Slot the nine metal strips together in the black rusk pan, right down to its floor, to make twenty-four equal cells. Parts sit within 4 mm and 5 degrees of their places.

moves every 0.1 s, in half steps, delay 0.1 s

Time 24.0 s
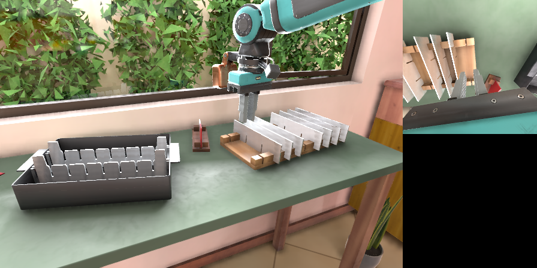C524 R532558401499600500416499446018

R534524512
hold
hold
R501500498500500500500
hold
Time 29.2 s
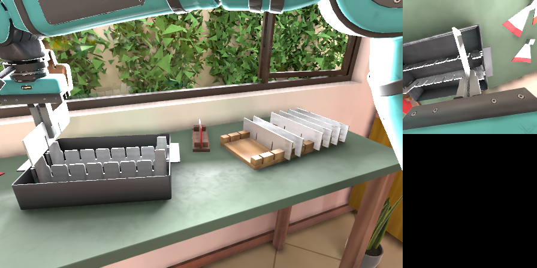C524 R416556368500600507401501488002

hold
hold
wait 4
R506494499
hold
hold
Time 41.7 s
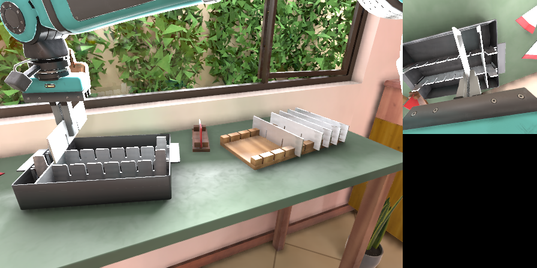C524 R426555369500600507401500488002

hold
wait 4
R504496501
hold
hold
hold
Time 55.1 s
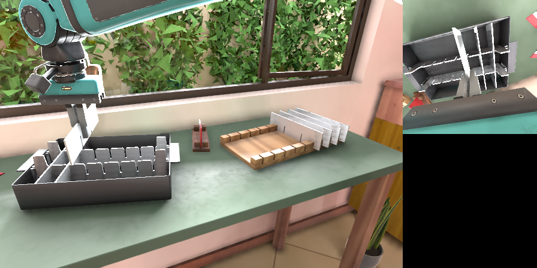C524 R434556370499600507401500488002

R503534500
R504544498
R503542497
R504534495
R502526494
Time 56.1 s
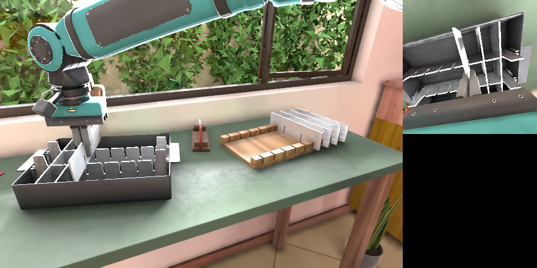C524 R434568369500600503401500488002

R502546501
R503552500
R501552498
R503540500
R503526500
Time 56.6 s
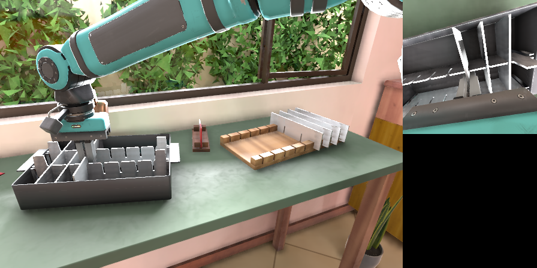C524 R434578370500600500401500488002

hold
hold
hold
R501500498500500500516
R501498498
hold
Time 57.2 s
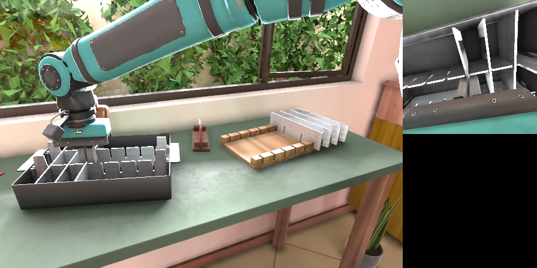C524 R434580370500600500401500488007

R503490500
R503474500
R503452500
R506420502
R515394504
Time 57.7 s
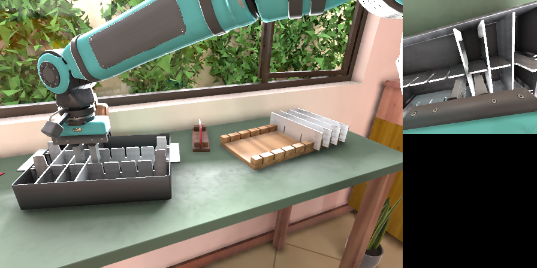C524 R434578370500600500401500488018

R543388514500496500500
R575400525500494500500
R606428538500490500500
R625454546500490500500
R634476548500490500500
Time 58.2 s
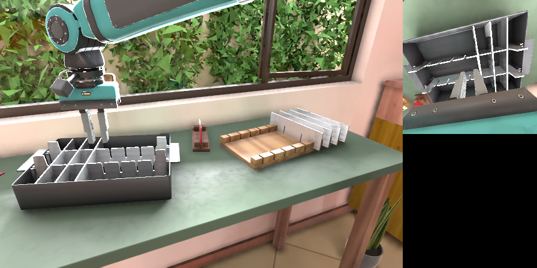C524 R443559373500600500401500486018

R638488549500490500500
R638494549500490500500
R638496549500490500500
R640496550500490500500
R641498548501490498500
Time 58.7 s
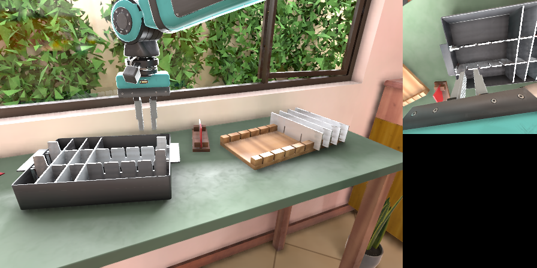C524 R470556383500600500402500479018

R641498548501488498500
R638498549501488498500
R638498549501490498500
R638496549500490500500
R640496550500490500500
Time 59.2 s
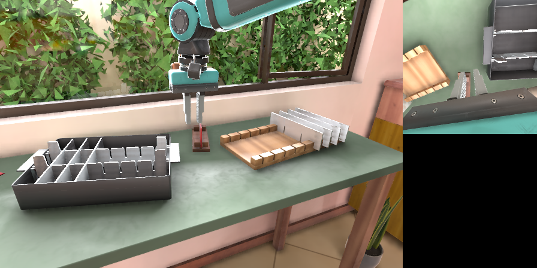C524 R497556394500600500404500471018

R640498550500490500500
R640498550503490500500
R638498549503490500500
R638498549501488498500
R638496549501488498500
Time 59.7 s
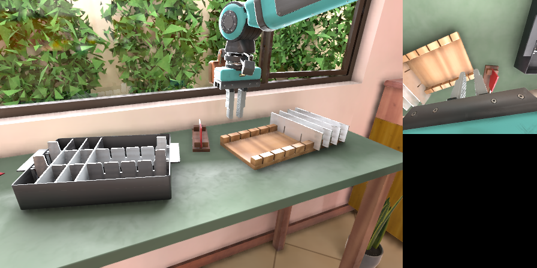C524 R525556404499600500406499465018

R638498549501488498500
R638498549501490498500
R638500549501490498500
R636506549501490498500
R630512547501490498500
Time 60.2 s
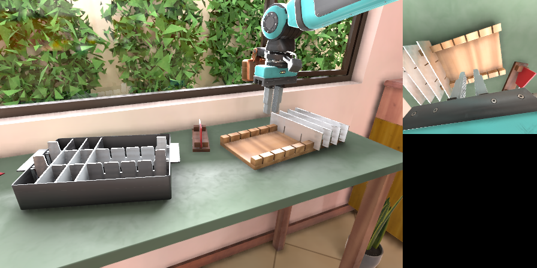C524 R552556414499600500409499458018

R616520541501492498500
R588526531501494498500
R560530521
R532522511
hold
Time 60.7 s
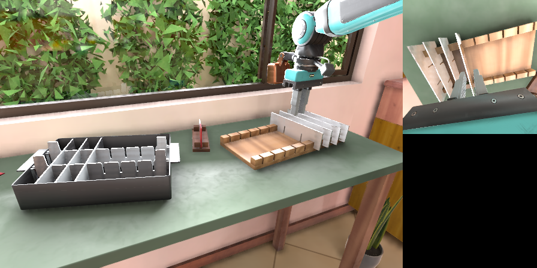C524 R573561422499600500412499453018

hold
hold
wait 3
R497498497
hold
hold
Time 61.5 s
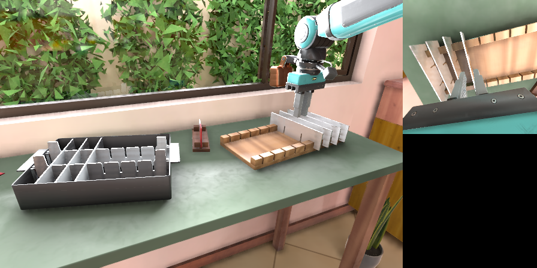C524 R575562423500600500412500453018

hold
hold
R501526498
R501554498
R501576498
R498578499
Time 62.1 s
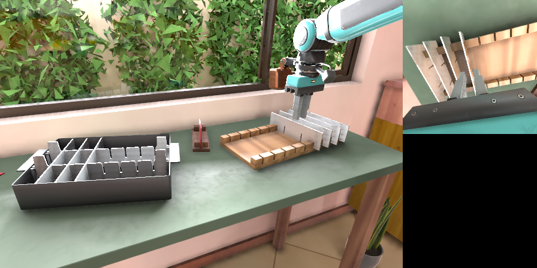C524 R575566423500600500412500453018

R500562497
R500542497
R501522498
R501510498
hold
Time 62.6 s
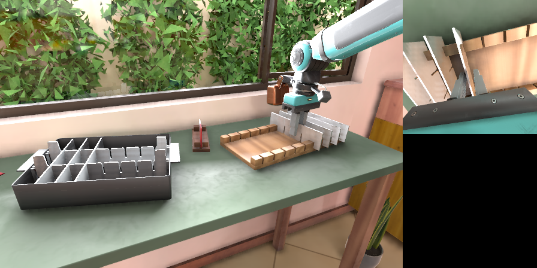C524 R575578423500600500412500453018

hold
hold
R500498497500500500482
hold
hold
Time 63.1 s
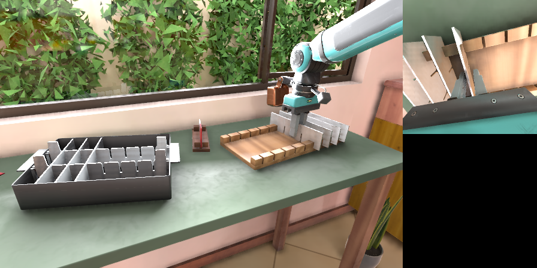C524 R575578423500600500412500453008

hold
R500494500
R500474500
R500448500
R501412498
R497384495
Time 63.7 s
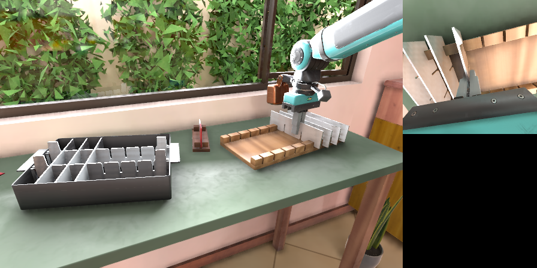C524 R575576423500600500412500453002

R472378487
R441388475500504500500
R407420462500506500500
R383448453502510501500
R368472446502510501500
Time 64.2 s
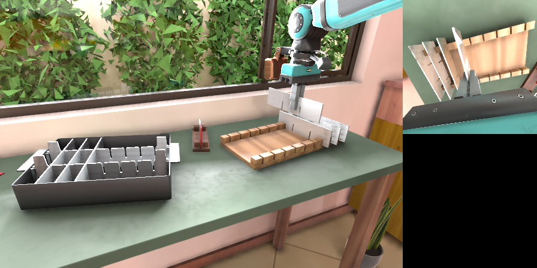C524 R567555420500600500411500454002

R362486444502512501500
R359494444500512503500
R359498444500512503500
R359498444502512504500
R358500443503512503500
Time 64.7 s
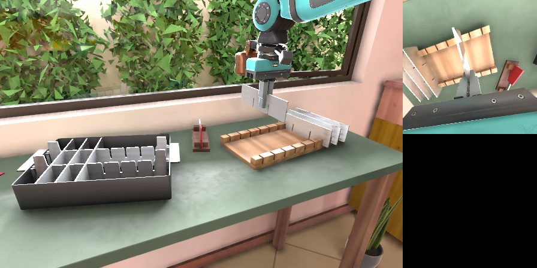C524 R541551410500600502408501461002

R358500443502512501500
R359498444502512501500
R359500444500512503500
R359498444502512504500
R359498444503512503500
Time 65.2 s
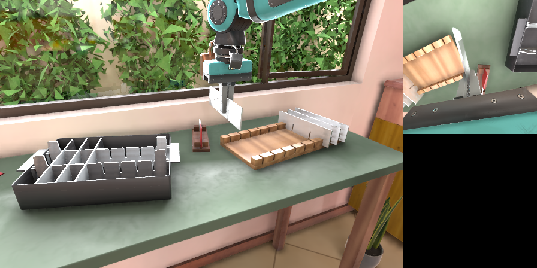C524 R513551399500600503405501469002

R358498446502512501500
R358500446502512501500
R358500446500512503500
R359500444502512501500
R361498446502512501500
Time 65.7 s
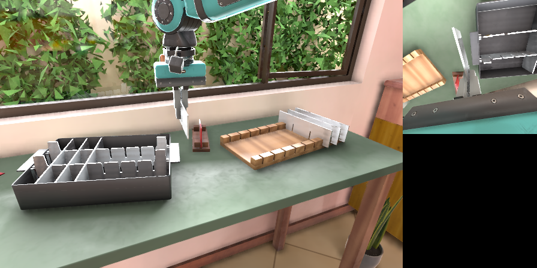C524 R484551388500600505403501477002

R361500446502512501500
R364502445502512501500
R370508448502510501500
R382512452502510501500
R408518464
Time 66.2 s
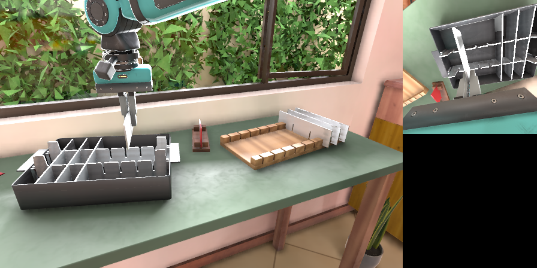C524 R456552377500600506401501485002

R438522475500504503500
R466516485
hold
R497500497
hold
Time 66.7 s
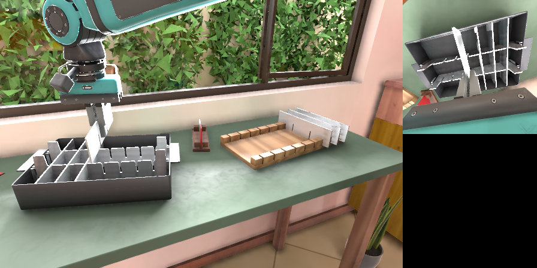C524 R443556371499600507401500488002

hold
hold
hold
R504496501
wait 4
R504514498
R504532498
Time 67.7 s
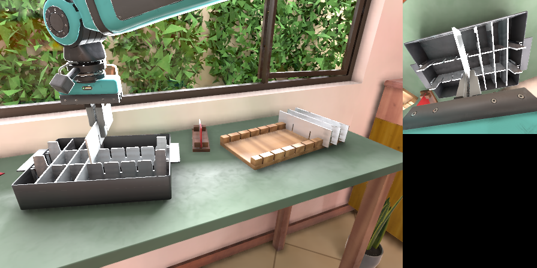C524 R443556371499600507401500488002

R503544497
R503544497
R502534494
R505526494
R504520495497500500500
